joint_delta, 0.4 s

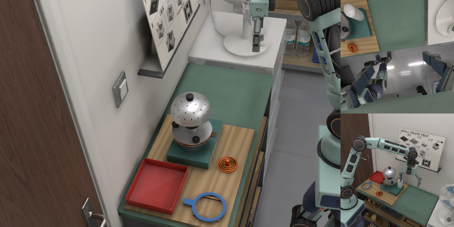R joints 28 22 -33 89 12 73 -63, 327 -393 1182, 0 0 -100, 0 -100 0, 138. Torso joints 436. Base. Camera 256 1007 2188, 21 -68 -70, -97 -22 -8

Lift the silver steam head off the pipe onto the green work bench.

R475488503512492496531493 B500500500
